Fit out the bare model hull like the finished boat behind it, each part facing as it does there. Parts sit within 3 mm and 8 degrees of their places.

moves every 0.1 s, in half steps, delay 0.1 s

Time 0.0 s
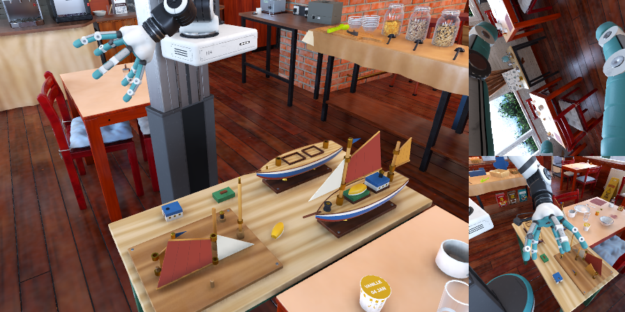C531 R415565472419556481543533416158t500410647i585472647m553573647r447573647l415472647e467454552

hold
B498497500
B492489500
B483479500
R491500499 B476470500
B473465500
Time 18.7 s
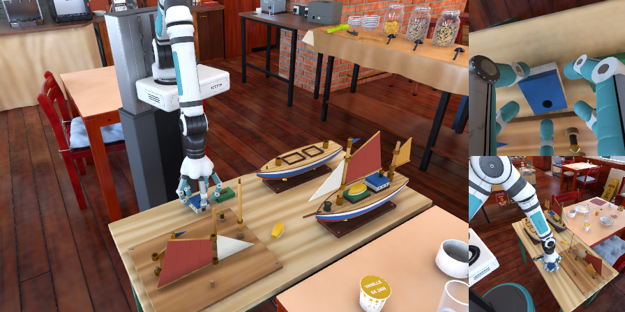C531 R469671470500600490582494443070t500457647i542487646m525534647r475535647l459487646e457515517

R498512501t500505500i496501500m497496500r503496500l504501500
Rt500505500i496502500m497496500r503496500l504501500
Rt500505500i496502500m497496500r503496500l504501500
Rt500505500i496502500m497496500r503496500l504501500
Rt500501500i496501500m497496500r500499500l504501500
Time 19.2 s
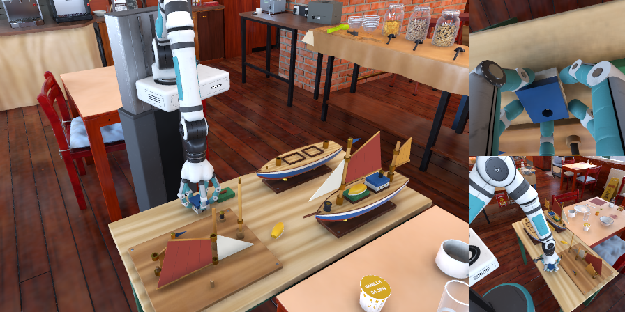C531 R469674470500600490582494443056t500464647i535489646m521529647r479530647l464488646e457518515

Ri496501501m497496500l504501501
Ri496501500m500500499r500500499l504502500
Ri495501500l504502500
Rt500504498i495501498m497495498r503496498l504502498
Rt500511496i487504494m491488495r509488495l513504495
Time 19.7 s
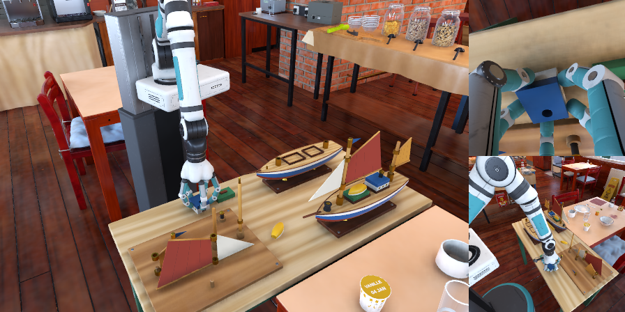C531 R469674470500600490582494442055t500464647i531490647m520527646r478530646l468490647e457518515

Rt500516494i479507490m486481491r513481491l521506490
Rt500517493i478507489m485482490r514480490l523507489
R498494501i480504491m486484490
R500478500500496500500i481502492m486486491l523508489
R503458503498492501500i482501492m485487491
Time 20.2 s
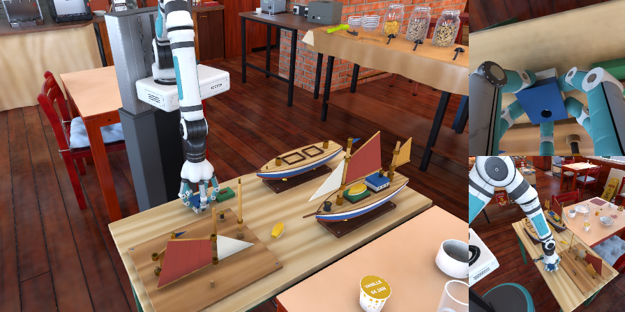C531 R469673470500600490582494443048t500466646i527494645m518521645r480528646l469490646e457517515

R514434510496484499500i481500492
R528418518494474500500
R548416527493466498500
R569426537490464497500
R580438543490464495500i481499492m484488491
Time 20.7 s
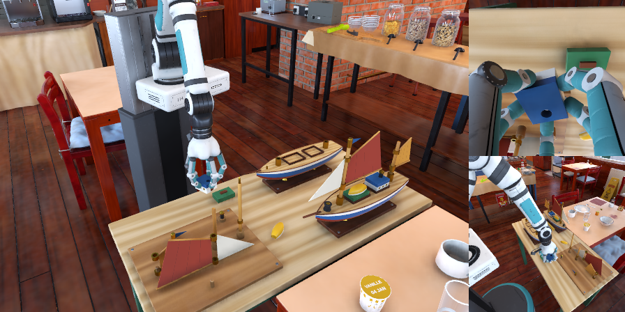C531 R477654474503599485592491462048t500466646i527493645m518521645r480528646l469490646e456506529

R587448545490464495500
R589458546492464495500
R592466547493464494500i481498492m483488491r512481491
R594472547493464494500
R594474547494464496500
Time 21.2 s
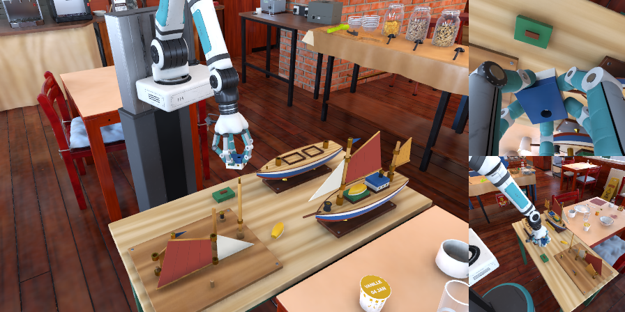C531 R502642486513597479599486496048t500466646i527493645m518522645r480528646l469490646e459498546

R596480548497464499500t500517493i481497492m483489491r513481490
R599484549500464500500
R598488547501464504500
R598490547504464505500i481496492m482490491
R598494547507464506500
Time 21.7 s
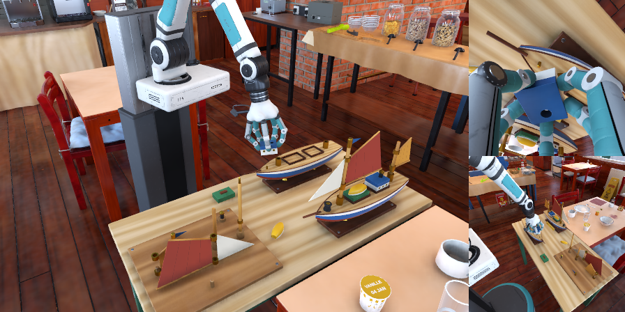C531 R529638499518597483595488530048t500466646i527493645m518522645r479528646l469490646e466499552

R598498547507464506500
R598504547507464508500i482495493
R596508548506464511500
R594514547505464509500
R588522542505466507500i482494493m482491492r514481490
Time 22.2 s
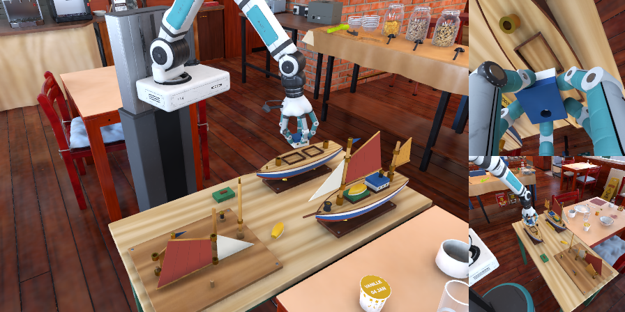C531 R556639512513599494580493559048t500466646i527492645m517522645r479527646l469490646e481505551

R565532532504472505500
R540534522501478502500
R516520509500488500500
R503504503
hold
